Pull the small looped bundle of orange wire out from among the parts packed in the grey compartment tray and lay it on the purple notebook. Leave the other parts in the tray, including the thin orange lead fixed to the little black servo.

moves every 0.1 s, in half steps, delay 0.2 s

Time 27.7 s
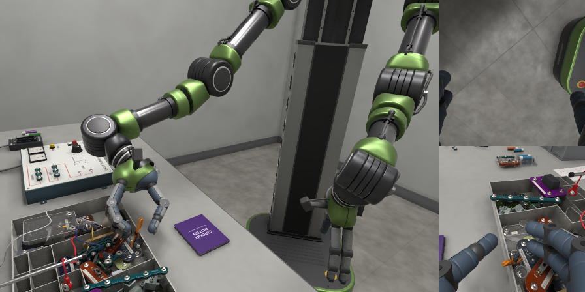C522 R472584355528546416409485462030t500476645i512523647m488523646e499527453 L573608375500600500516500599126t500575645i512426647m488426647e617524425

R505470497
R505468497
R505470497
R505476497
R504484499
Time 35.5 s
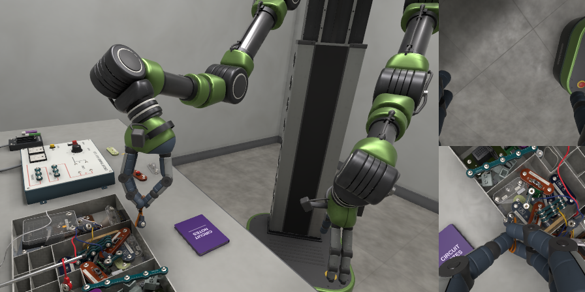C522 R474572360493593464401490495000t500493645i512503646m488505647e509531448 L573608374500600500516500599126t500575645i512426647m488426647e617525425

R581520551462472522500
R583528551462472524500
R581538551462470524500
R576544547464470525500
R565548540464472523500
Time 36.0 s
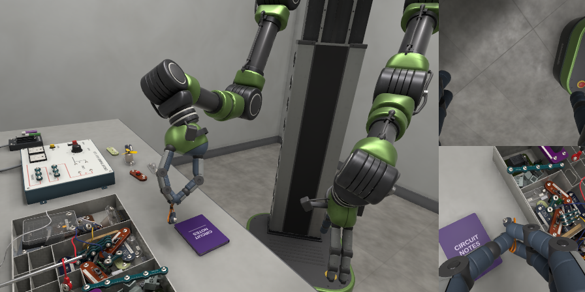C522 R488575369488579440406472481000t500493645i512503646m488505647e524547466 L573608375500600500516500599126t500575645i512426647m488426647e616524425

R553550534464472523500
R540548526467474520500
R527546521472478519500
R517538513480486513500
R508530507
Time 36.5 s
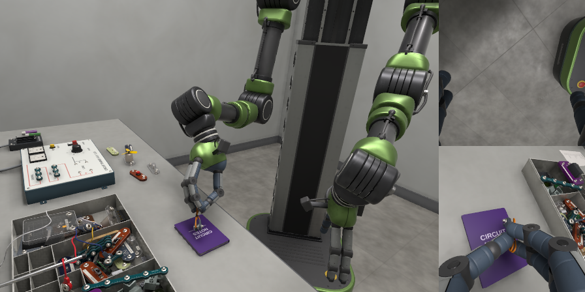C522 R499584375491561421416453473000t500493645i512503646m488505647e537555484 L573608375500600500516500599126t500575645i512426647m488426647e616524425

R505520504
R504514501
R502510501
hold
hold
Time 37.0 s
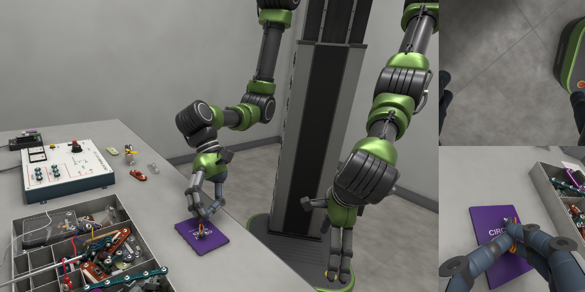C522 R500590376492555417419447473000t500493645i512503646m488505647e540556489 L573608375500600500516500599126t500575645i512426647m488426647e616524425

hold
hold
Rt500502499i500499499m500497499
Rt500499500i500499500m500499500
Rt500498500i500502500m500502500
Rt500497500i500503500m500503500
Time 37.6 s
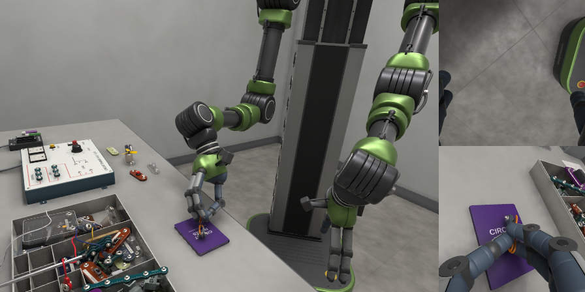C522 R500590376492555417419447473000t500493645i512503646m488505647e539556489 L573608375500600500516500599126t500575645i512426647m488426647e616524425

Rt500497500i500505500m500504500
Rt500492500i500510500m500509499
Rt500485500i500518500m500516499
Rt500478501i500523501m500522500
Rt500477500i500525501m500524500
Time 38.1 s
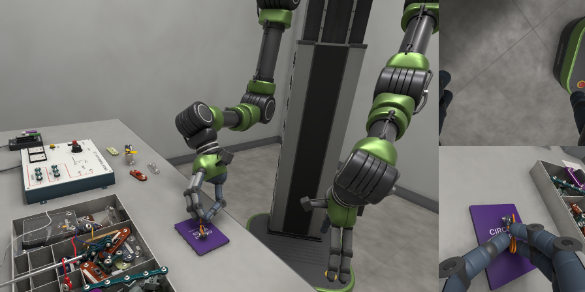C522 R500590376492555417419447473003t500488645i512507646m488510647e539556489 L573608375500600500516500599126t500575645i512426647m488426647e616524425

hold
hold
R503500503t500494500
Rt500494501i500502500
Rt500493501
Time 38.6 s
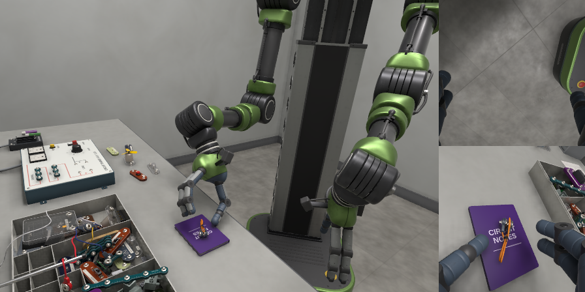C522 R500590376492555417419447473054t500465645i512536647m488537647e539556489 L573608375500600500516500599126t500575645i512426647m488426647e616524425

hold
Rt500493500
R503502503t500492500
hold
R503500503t500492500
R503496505
R504490507
R504478509t500501500
R503466518t500504500
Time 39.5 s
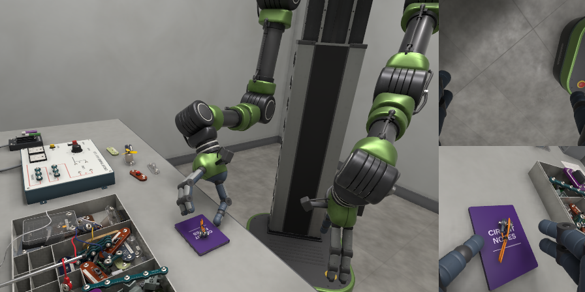C522 R500590376492555417419448473063t500458645i512537647m488538647e539556489 L573608375500600500516500599126t500575645i512426647m488426647e616524425

R505452526t500505500
R504436535
R506422543
R507416548
R506418550
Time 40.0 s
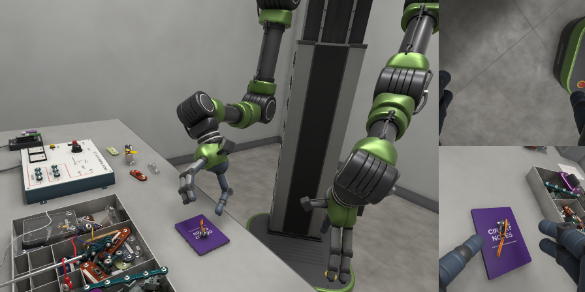C522 R501583379492555417419447473060t500460645i512537647m488538647e541557491 L573608375500600500516500599126t500575645i512426647m488426647e616524425

R505426545
R506438537
R505454526
hold
hold
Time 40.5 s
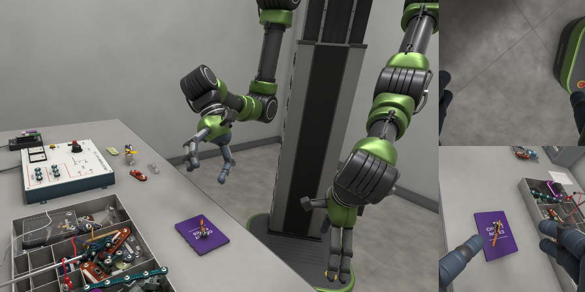C522 R501568388492555417419447473060t500461645i512537647m488538647e542557494 L573608375500600500516500599126t500575645i512426647m488426647e616524425

hold
hold
R501498502
hold
hold
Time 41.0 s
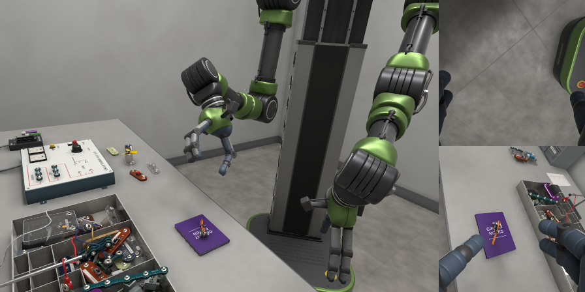C522 R502565390492555417419447473060t500461645i512537647m488538647e542557494 L573608375500600500516500599126t500575645i512426647m488426647e616524425

hold
hold
hold
hold
hold
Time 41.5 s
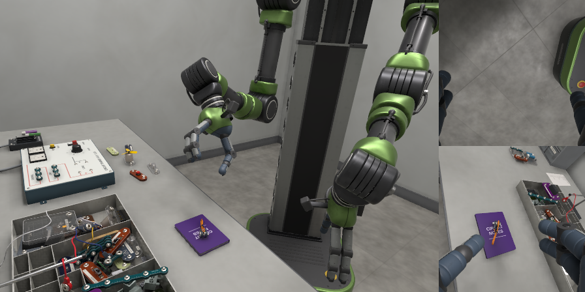C522 R502565390492555417419447473060t500461645i512537647m488538647e542557494 L573608375500600500516500599126t500575645i512426647m488426647e616524425

hold
hold
hold
hold
hold
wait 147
done
